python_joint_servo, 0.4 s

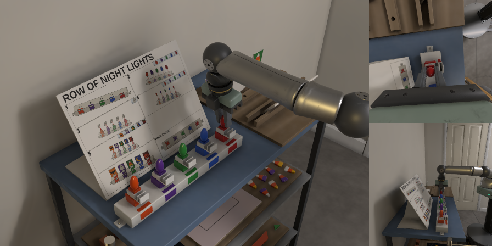R joints -36 79 -87 61 69 94 94, 687 40 960, -9 -15 -98, -87 49 0, 20. Torso joints 537. Base. Camera 493 1015 1703, 24 -76 -61, -95 -30 0
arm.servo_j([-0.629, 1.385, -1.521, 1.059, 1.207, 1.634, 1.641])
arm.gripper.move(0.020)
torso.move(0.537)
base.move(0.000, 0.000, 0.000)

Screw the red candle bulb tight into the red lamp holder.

arm.servo_j([-0.588, 1.394, -1.523, 1.004, 1.237, 1.698, 1.999])
arm.gripper.move(0.030)
